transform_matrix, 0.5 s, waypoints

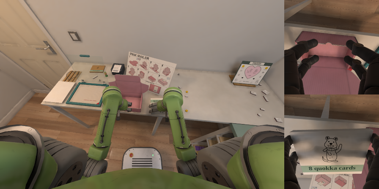R 384 -131 150, 26 0 -97, 0 100 0, 126, tips 19 -77 144, 18 78 144, -18 78 144, -18 -78 144. L 391 127 150, 26 0 -96, 1 100 0, 53, tips 18 35 147, 18 -34 147, -18 -35 147, -18 35 147. Base. Head 0 56. Camera 103 -2 736, 57 0 -82, 0 -100 0
right matrix: -0.966 -0.002 0.257 0.384 -0.002 1.000 0.001 -0.131 -0.257 0.000 -0.966 0.150; gripper: 0.126; thumb: 0.019 -0.077 0.144; index: 0.018 0.078 0.144; middle: -0.018 0.078 0.144; ring: -0.018 -0.078 0.144
left matrix: -0.965 0.005 0.264 0.391 0.005 1.000 -0.001 0.127 -0.264 0.001 -0.965 0.150; gripper: 0.053; thumb: 0.018 0.035 0.147; index: 0.018 -0.034 0.147; middle: -0.018 -0.035 0.147; ring: -0.018 0.035 0.147
base: 0.000 0.000 0.000
head: 0.001 0.969

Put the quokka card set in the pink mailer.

right matrix: -0.966 -0.002 0.259 0.383 -0.003 1.000 -0.001 -0.129 -0.259 -0.002 -0.966 0.151; gripper: 0.124; thumb: 0.019 -0.066 0.148; index: 0.018 0.059 0.150; middle: -0.018 0.061 0.149; ring: -0.018 -0.059 0.149
left matrix: -0.964 0.005 0.264 0.390 0.005 1.000 -0.003 0.130 -0.264 -0.001 -0.964 0.150; gripper: 0.054; index: 0.018 -0.035 0.147
base: -0.061 0.121 -0.057
